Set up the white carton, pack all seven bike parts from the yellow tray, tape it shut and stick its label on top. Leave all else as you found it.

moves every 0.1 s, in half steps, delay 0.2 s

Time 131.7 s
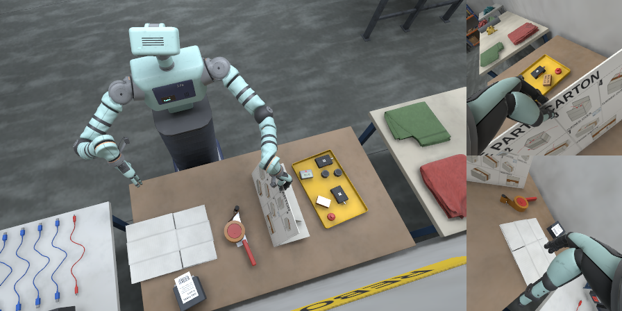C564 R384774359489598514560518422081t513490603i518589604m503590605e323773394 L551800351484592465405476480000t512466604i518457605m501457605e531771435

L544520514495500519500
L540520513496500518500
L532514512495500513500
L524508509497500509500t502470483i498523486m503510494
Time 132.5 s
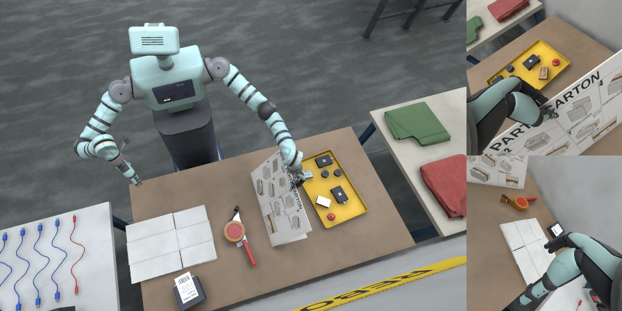C564 R384774359489598514560517422081t513490603i518589604m503590605e323773394 L564807354465584459412455483000t512467604i517458604m502458604e534770438

Lt500483493i499511495m501504498
Lt500499500i500499500m500499500
L501506503503500499500t500501500
Li501498500m500498500
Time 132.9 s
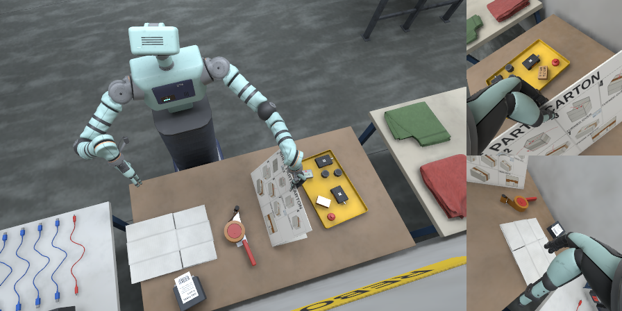C564 R384774359489598514560517422081t513490603i518589604m503590605e323773394 L564807354465584459412455482000t512469604i517458604m502458604e534770439

Lt500500499i500497500m499497500
Lt500500499i500496500m499496500
Lt500506500i500491501m500490501
Lt500513499i500486501m500486501
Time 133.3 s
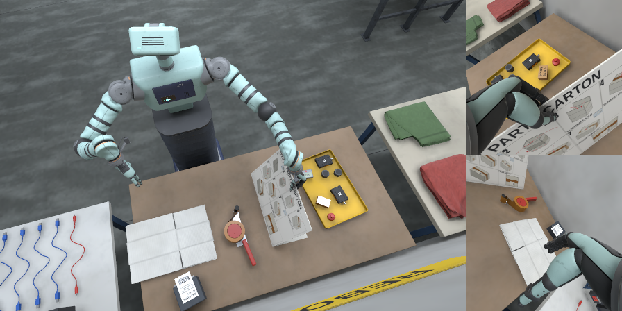C564 R384774359489598514560518422081t513490603i518589604m503590605e323773394 L564808354466585460412456482004t512472605i517455604m502456604e534770438

L499496504t500519499i500482501m501485501
Lt500517500i500482501m501484501
Lt500510500i500487500m501487500
Lm501491500
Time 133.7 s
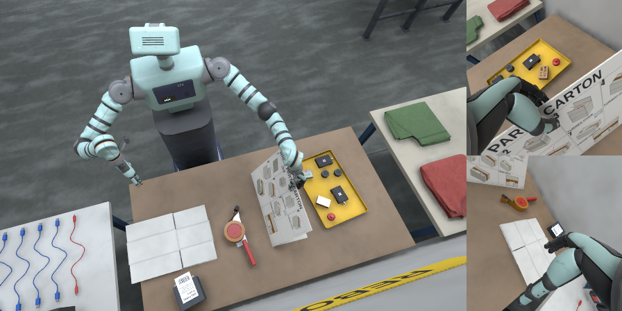C564 R385774359489598514560518422081t513490603i518589604m503590605e323773394 L565808354466585460412456482039t512488604i517436606m502438605e534770438

hold
hold
hold
hold
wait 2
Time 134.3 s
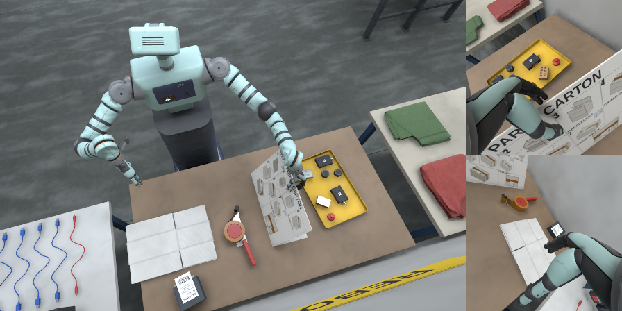C564 R385774359489598514560518422081t513490603i518589604m503590605e323773394 L565808354466585460412456482051t512493604i517429605m503429605e534770438

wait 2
L507482505
L519460507
L524452509
L521456508
L502448505
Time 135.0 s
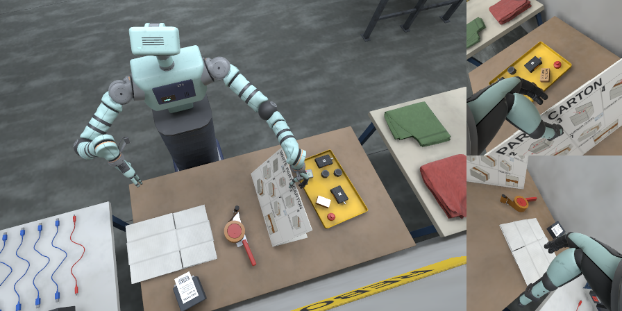C564 R385774359489598514560518422081t513490603i518589604m503590605e323773394 L568801355466585460412456482051t512493604i517429605m503429605e535767438

L473426503
L456428505501508498500
L454452509500524494500
L458472514501534492500
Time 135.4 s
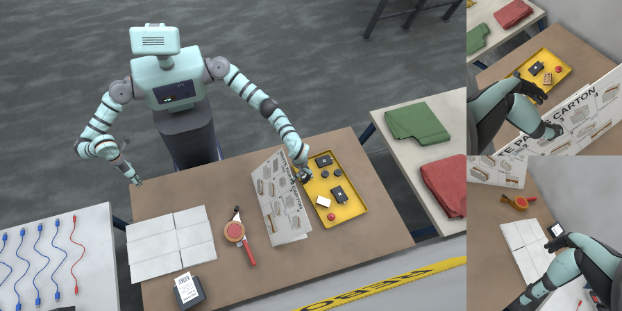C564 R385774359489598514560518422081t513490603i518589604m503590605e323773394 L564788356465585461411457484051t512493604i517429605m503429605e536763438

L459482519501536492500
L456486520501536492500
L456488520501536492500
L456488520503536492500
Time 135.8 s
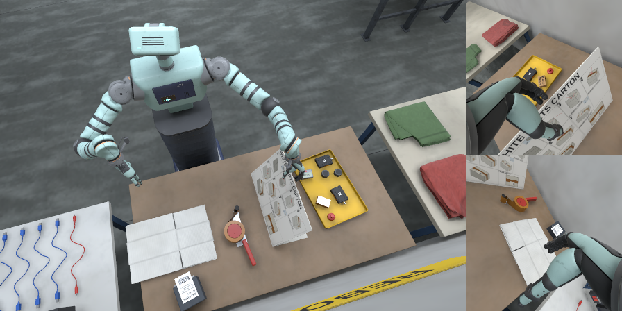C564 R384774359489598514560518422081t513490603i518589604m503590605e323773394 L556784358463588469407463505051t512493604i517429605m503429605e538766441

L456488522503536492500
L456488522501536492500
L454486519500536494500
L456486520500536494500
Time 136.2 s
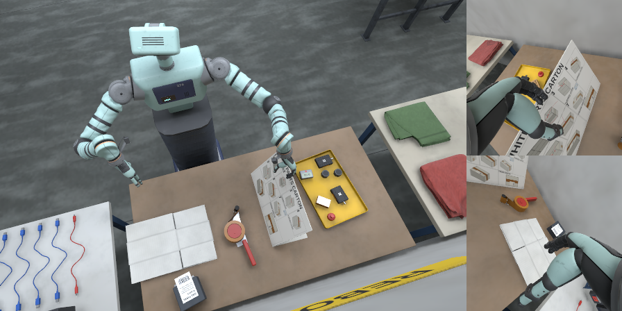C564 R384774359489598514560518422081t513490603i518589604m503590605e323773394 L545782363463591482411470533051t512493604i517429605m503429605e540769447

L456486520501536492500
L456488520503536492500
L454488521503536492500
L454486521501536492500
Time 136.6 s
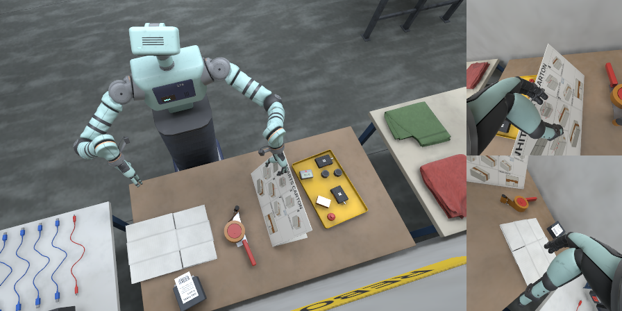C564 R385774359489598514560518422081t513490603i518589604m503590605e323773394 L535780368465593493421475557051t512493604i517429605m503429605e542770449

L456486520501536492500
L456488520501536492500
L454488521501536492500e496506494
L454486521501536492500e495506492
